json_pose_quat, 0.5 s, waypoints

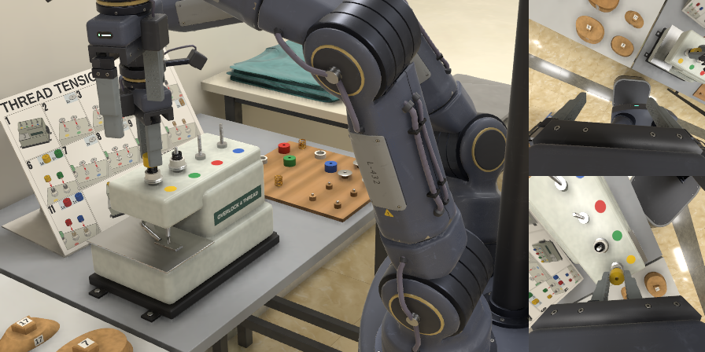R 535 -42 241, 0 0 -100, -69 72 0, 25. L 424 223 430, 0 0 -100, 0 -100 0, 110. Base. Camera -12 1118 808, 27 -86 -43, -96 -28 -3
{"right": {"position": [0.535, -0.042, 0.241], "rotation": [0.000, -0.372, 0.928, 0.000], "gripper": 0.025}, "left": {"position": [0.424, 0.223, 0.430], "rotation": [0.000, 1.000, 0.000, -0.001], "gripper": 0.110}, "base": [0.000, 0.000, 0.000]}

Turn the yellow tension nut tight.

{"right": {"position": [0.534, -0.041, 0.241], "rotation": [0.000, -0.306, 0.952, 0.000], "gripper": 0.041}, "left": {"rotation": [0.000, 1.000, 0.000, 0.000]}}
